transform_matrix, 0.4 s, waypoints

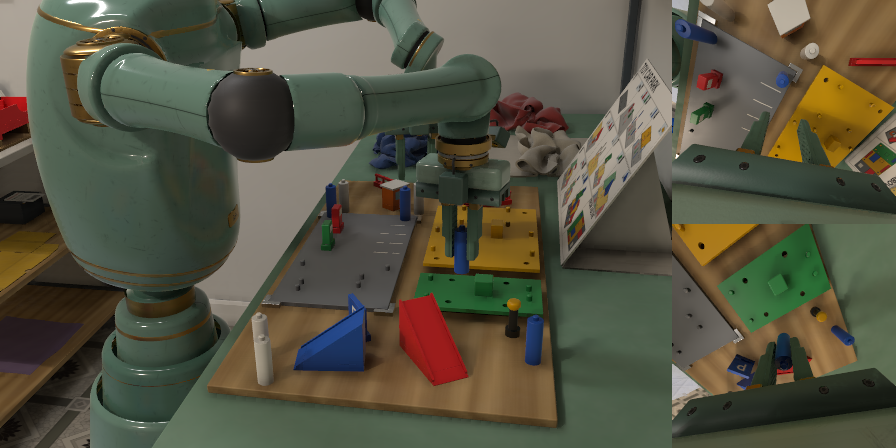R 542 -242 931, 1 -1 -100, 94 -34 1, 19. L 467 83 928, -1 -1 -100, 99 17 -1, 40. Base. Camera 523 -1142 1338, -15 91 -38, 99 15 -4
right matrix: 0.345 0.939 0.010 0.542 0.939 -0.345 -0.012 -0.242 -0.008 0.014 -1.000 0.931; gripper: 0.019
left matrix: -0.172 0.985 -0.011 0.467 0.985 0.172 -0.007 0.083 -0.005 -0.012 -1.000 0.928; gripper: 0.040
base: 0.000 0.000 0.000

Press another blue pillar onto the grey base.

right matrix: 0.334 0.943 0.007 0.452 0.943 -0.334 -0.003 -0.118 0.000 0.008 -1.000 0.899; gripper: 0.000
left matrix: 0.059 0.998 -0.004 0.597 0.998 -0.059 0.000 0.039 -0.001 -0.004 -1.000 0.910
